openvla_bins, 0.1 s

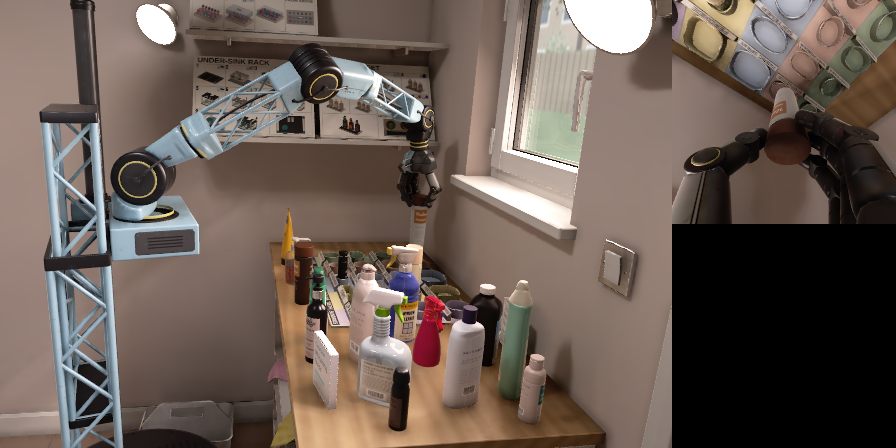R 284 -82 1838, 9 91 40, -67 -24 70, 48, tips 0 -32 175, 30 22 176, 0 39 179, -30 26 177. Camera 644, 4 -97 -25

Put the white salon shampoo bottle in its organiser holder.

128 126 147 129 118 126 55 128 128 128 128 128 128 128 128 128 128 128 128
